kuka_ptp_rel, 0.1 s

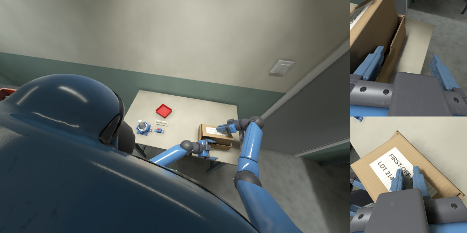R joints -9 28 69 41 -98 -61, 566 3 131, -14 63 -76, 94 -15 -30, 19. L joints -25 -18 109 32 -40 -48, 423 -33 95, 55 -65 -53, -81 -58 -14, 93. Torso joints 776. Base. Camera 87 40 849, 45 31 -84, 57 -82 0

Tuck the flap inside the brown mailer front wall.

R: PTP_REL {A1 0.03, A2 -0.56, A3 0.39, A4 -0.06, A5 0.20, A6 -3.26}
R: GRIP(19.7)
L: PTP_REL {A1 -0.64, A2 -0.37, A3 0.93, A4 -1.33, A5 -0.38, A6 1.95}
L: GRIP(94.0)
